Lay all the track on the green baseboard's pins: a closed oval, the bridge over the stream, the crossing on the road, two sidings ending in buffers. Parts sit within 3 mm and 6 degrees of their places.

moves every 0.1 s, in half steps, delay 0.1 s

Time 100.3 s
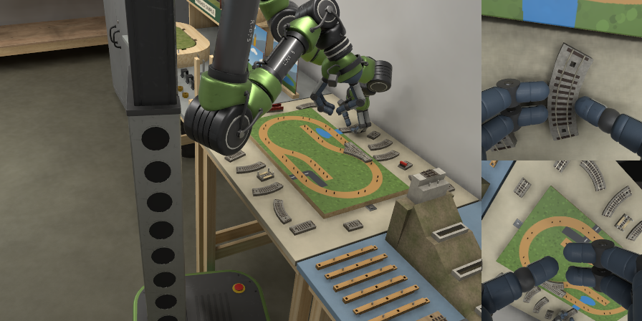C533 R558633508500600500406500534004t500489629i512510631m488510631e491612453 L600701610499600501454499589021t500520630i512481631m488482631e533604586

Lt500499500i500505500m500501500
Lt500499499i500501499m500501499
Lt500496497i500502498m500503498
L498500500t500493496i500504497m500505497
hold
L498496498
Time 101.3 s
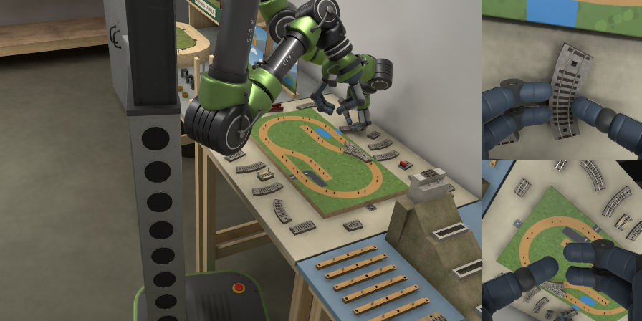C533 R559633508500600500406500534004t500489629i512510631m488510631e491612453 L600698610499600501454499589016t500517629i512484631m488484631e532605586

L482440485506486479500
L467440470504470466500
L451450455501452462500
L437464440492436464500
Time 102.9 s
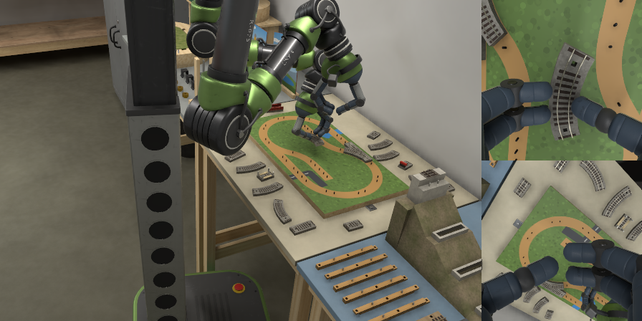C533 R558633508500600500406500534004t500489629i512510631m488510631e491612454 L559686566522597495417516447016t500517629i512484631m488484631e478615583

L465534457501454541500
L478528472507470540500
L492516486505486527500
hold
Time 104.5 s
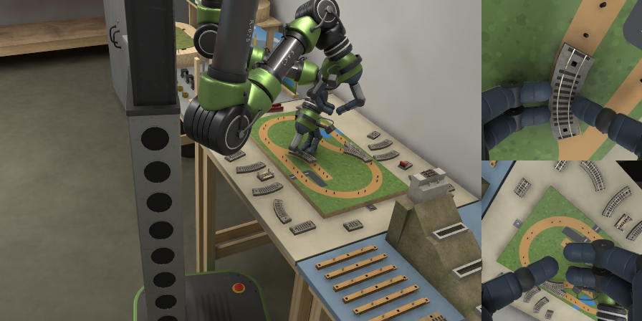C533 R558633508500600500406500534004t500489629i512510631m488510631e491612454 L552695559499600498433498426016t500517629i512484631m488484631e483615583

hold
hold
hold
L498498500t500495498i500504498m500504498
L498496500t500498499i500501499m500502499
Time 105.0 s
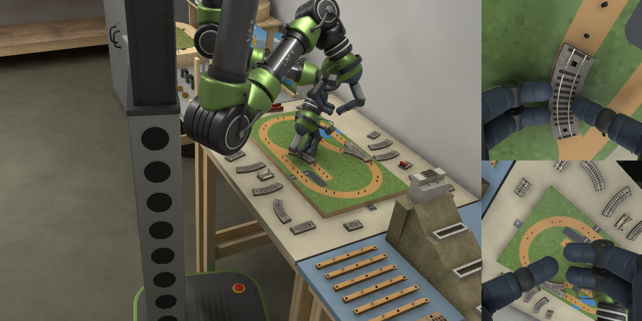C533 R558633508500600500406500534004t500489629i512510631m488510631e491612454 L552696559499600498433498426016t500517629i512484631m488484631e483615583

L498490500t500501500i500499500m500499500
L498482500t500502500i500497500m500497500
L498468500t500504500i500496500m500496500
L500458502501502496500t500509500i500491500m500491500
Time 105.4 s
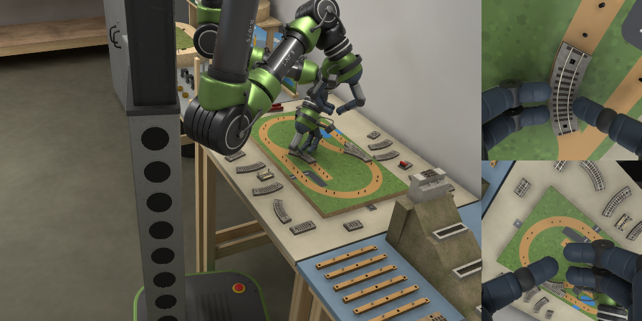C533 R558633508500600500406500534004t500489629i512510631m488510631e491612454 L552695559499600498433498426017t500517629i512483630m488483631e483615583

L499456516496510479500
L502462535491522460500
L504472562496538453500
L512478583507552457500
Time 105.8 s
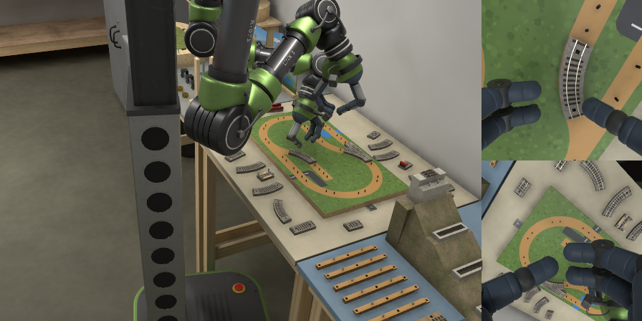C533 R559633508500600500406500534004t500489629i512510631m488510631e491612454 L553688561509600496429503430034t500526629i512475631m488475631e476615583

L519488605524566470500
L524494620534576479500
L529498629542580491500
L530500631545582500500
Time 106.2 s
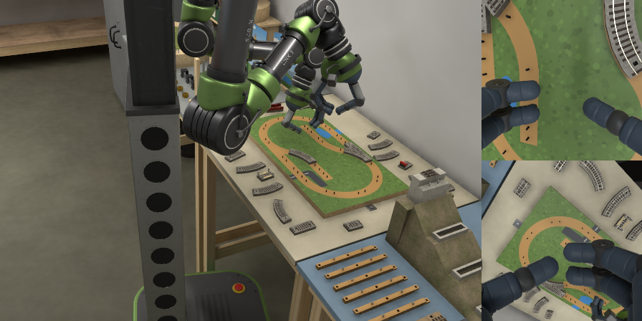C533 R558633508501600500406500534004t500489629i512510631m488510631e491612454 L557685581530595497410527467035t500526629i512474631m488474631e471614581

L530500633543582507500
L530500633542582513500
L528502633537582519500
L530502633532584526500
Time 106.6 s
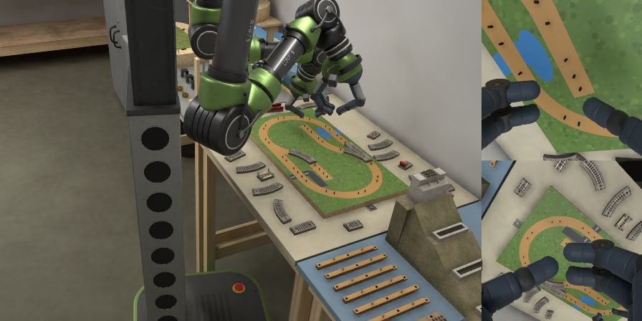C533 R558633508500600500406500534004t500489629i512510631m488510631e491612454 L562685604527596506405526520035t500526629i512474631m488474631e478615580

L532504635523584530500
L533506636514586535500
L532510635504586535500
L532514633498586534500
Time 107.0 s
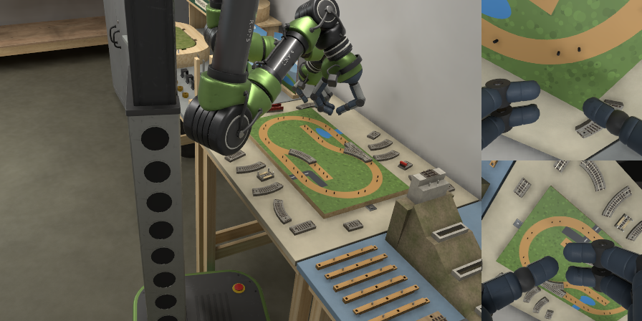C533 R558633508500600500406500534004t500489629i512510631m488510631e491612454 L567686627514599507426506567035t500526629i512474631m488474631e490615583

L528524622498580526500
L522534605499570518500
L515536580501552508500
L511530555502538502500
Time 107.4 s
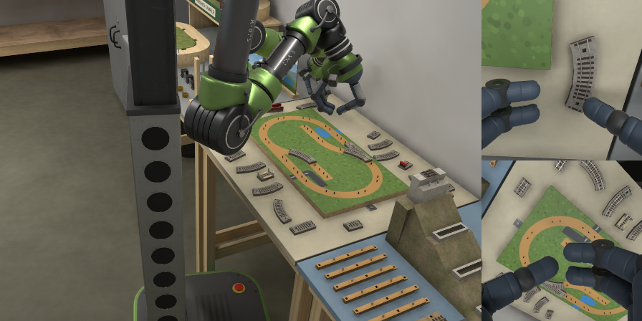C533 R559633508500600500406500534004t500489629i512510631m488510631e491612453 L571691647500600501463499593035t500526629i512474631m488474631e503614590

L507518530
L504508513502510498500
hold
hold
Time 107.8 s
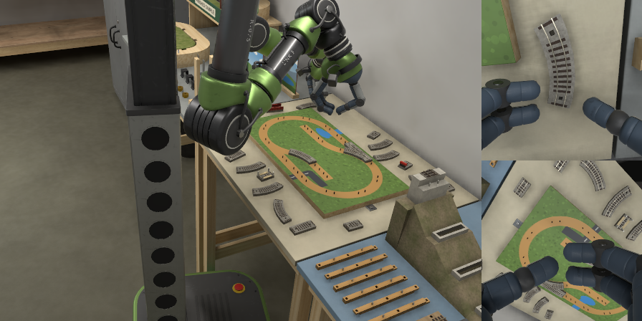C533 R558633508500600500406500534004t500489629i512510631m488510631e491612453 L573694653500600502475498597035t500526629i512474631m488474631e506613593

hold
L500510498
L503522496500500500500
L503528496
L500526498
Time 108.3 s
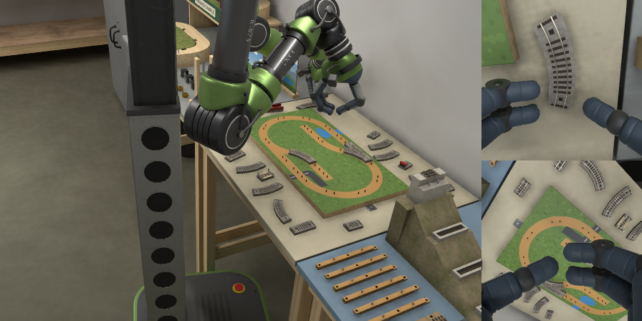C533 R558633508500600500406500534004t500489629i512510631m488510631e491612453 L573696653500600502475498597035t500526629i512474631m488474631e507613593

L498520500
L500514500
L500506500
hold
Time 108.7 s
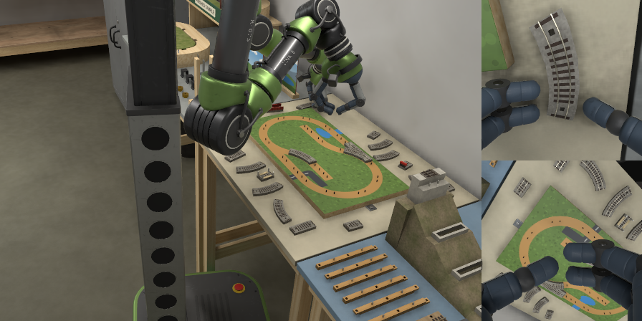C533 R559633508500600500406500534004t500489629i512510631m488510631e491612453 L573700653500600502475498597035t500526629i512474631m488474631e509613594

hold
Lt500496500i500504500m500504500
Li500505500m500505500
Lt500495500i500505500m500505500
Lt500496500i500505500m500505500
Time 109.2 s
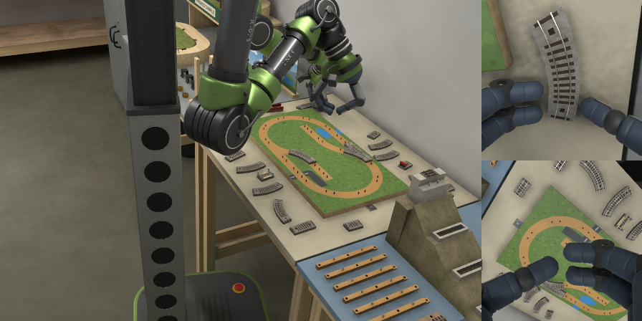C533 R558633508500600500406500534004t500489629i512510631m488510631e491612453 L573701653500600502475498597028t500523629i512478630m488478631e509612594

Lt500496500i500505500m500505500
Lt500496500i500505500m500505500
Lt500496500i500505500m500505500
Lt500496500i500505500m500505500
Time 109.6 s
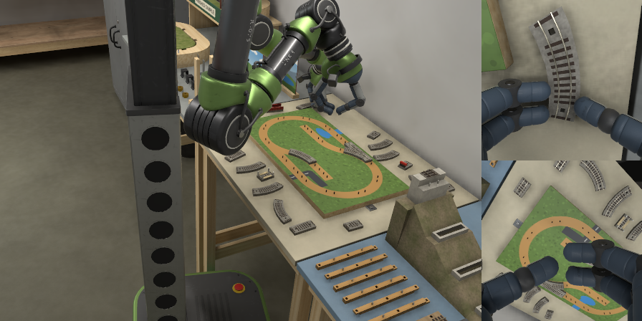C533 R558633508500600500406500534004t500489629i512510631m488510631e491612453 L573701653500600502475498597018t500518629i512483631m488483631e509612594

Lt500496501i500500499m500500499
Lt500498499i500501499m500502499
Lt500496497i500503498m500504498
Lt500494495i500506497m500506497
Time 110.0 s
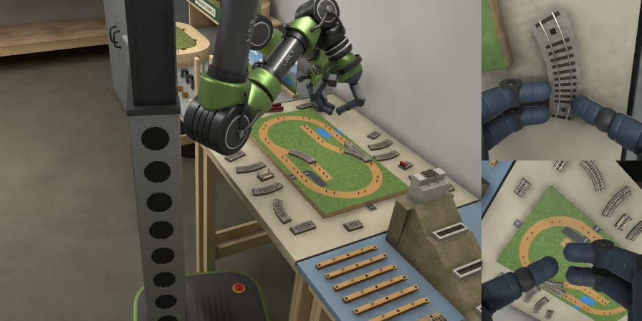C533 R558633508500600500406500534004t500489629i512510631m488510631e491612453 L573700653500600502475498597017t500517630i512483631m488483631e509612594

hold
L498492498
L498484498m500506497
L498468498
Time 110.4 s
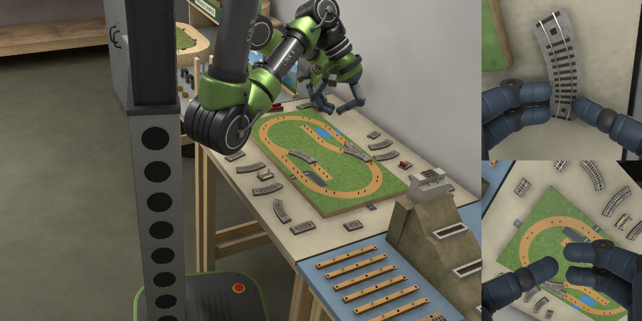C533 R559633508500600500406500534004t500489629i512510631m488510631e491612453 L573700653500600502475498597017t500517629i512483631m488484631e509613594

L497456495500502500500
L488446478500508500500
L474444453500516500500
L456454415500528500500
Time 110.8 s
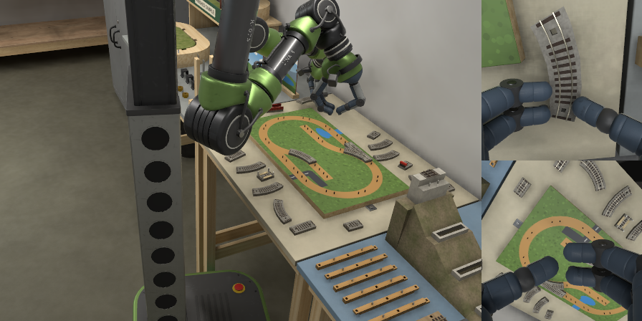C533 R559633508500600500406500534004t500489629i512510631m488510631e491612453 L573694652500600502476498597017t500517629i512484631m488484631e506613592

L442468387500540500500
L435492371500544500500
L437510373500544500500
L447522397500536500500
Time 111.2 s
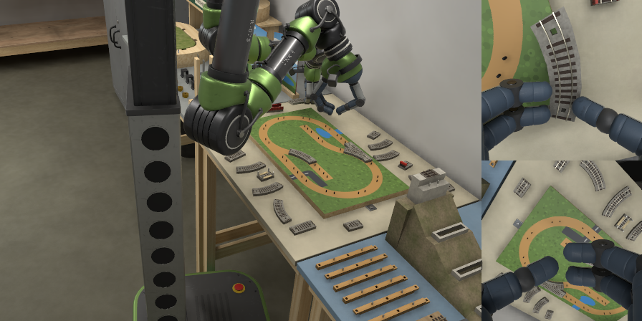C533 R558633508500600500406500534004t500489629i512510631m488510631e491612453 L563688632500600503500497600017t500517629i512484631m488484631e488615582

L460526424498528500500
L479518458498516500500
L491510480
hold
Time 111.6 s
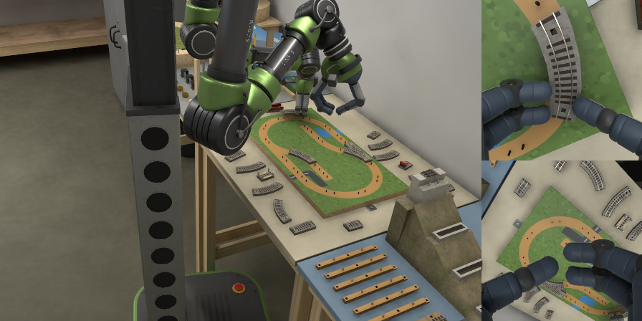C533 R558633508501600500406500534004t500489629i512510631m488510631e491612454 L557692620500600502515498599017t500517629i512484631m488484631e474614578

hold
hold
L498506500
L498512500500498500500
L500514500
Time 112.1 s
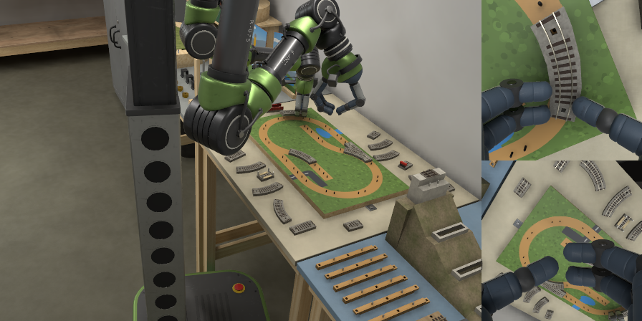C533 R558633508500600500406500534004t500489629i512510631m488510631e491612454 L557692619500600502516498599017t500517629i512484631m488484631e474614578

L500512500
L500510500
L498510500
L498508500
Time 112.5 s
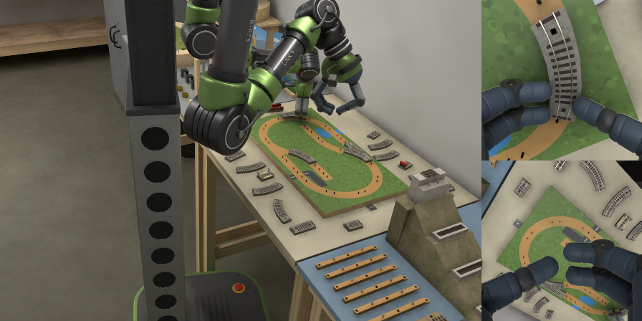C533 R558633508500600500406500534004t500489629i512510631m488510631e491612454 L557695619500600502515498599017t500517629i512484631m488484631e474614578

L498506498
L498504498
hold
hold
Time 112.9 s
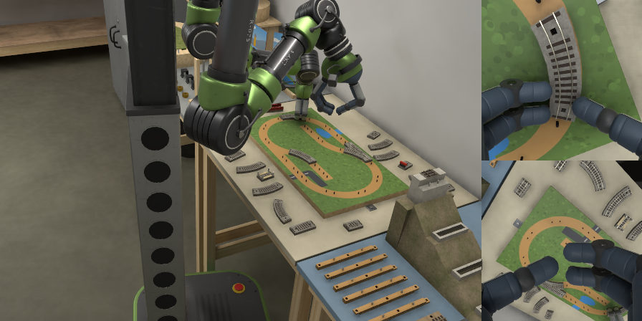C533 R558633508500600500406500534004t500489629i512510631m488510631e491612454 L557696619500600502515498599017t500517629i512484631m488484631e475614578

L498500500
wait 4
L498502500
hold
hold
L498500500t500495498i500504498m500505498
L498498500t500498499i500502499m500502499
L498492500t500501500i500499500m500499500
L498482500t500502500i500498500m500498500
L500468500t500504500i500496500m500496500
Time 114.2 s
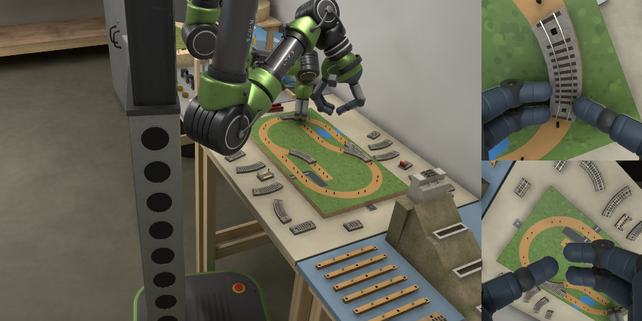C533 R558633508500600500406500534004t500489629i512510631m488510631e491612454 L557696619500600502515498599017t500518629i512484630m488484631e475614578

L498458502t500506500i500493500m500493500
L485462514500492500500t500505500
L468470531500482500500t500504501
L446482556498468500500i500498500m500498500
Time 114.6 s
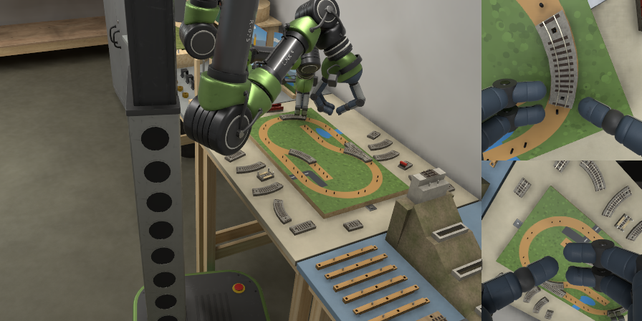C533 R558633508500600500406500534004t500489629i512510631m488510631e491612454 L556690620500600502514498599028t500523629i512478630m488478631e473614578

L427492573498458500500
L417508581498452500500
L419524581498452500500
L434536568500460500500
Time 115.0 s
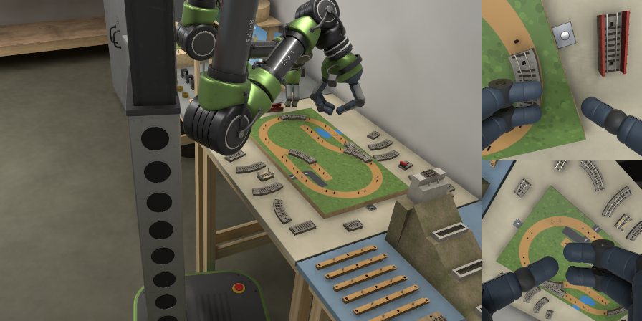C533 R558633508500600500406500534004t500489629i512510631m488510631e491612454 L547688629500600501495499600032t500525630i512476631m488476631e472614574

L451538550500470502500
L473528528
L488514512
L495504503502498500500
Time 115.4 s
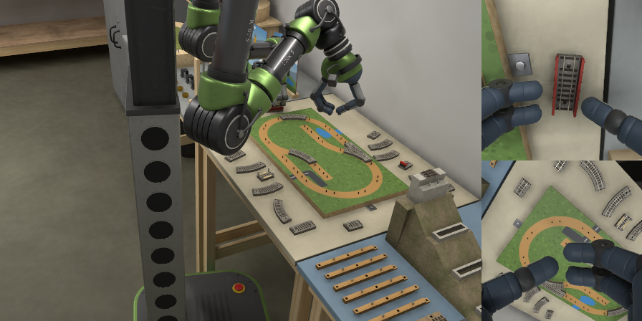C533 R558633508500600500406500534004t500489629i512510631m488510631e491612454 L536694640500600499473501596032t500525630i512476631m488476631e476614572

L498500500
hold
L498500498
L500510500
